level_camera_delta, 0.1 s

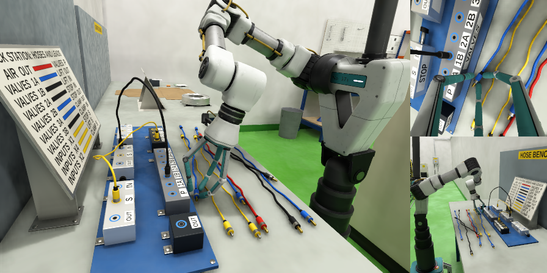R 2 335 502, -31 95 -2, 95 31 9, 24, tips 0 -18 200, 16 9 199, -16 9 200. Base. Camera 354, 2 35 94, 100 -6 0

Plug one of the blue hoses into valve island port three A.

R500505500499500500499t500500500i500500500m500500499 B500500500
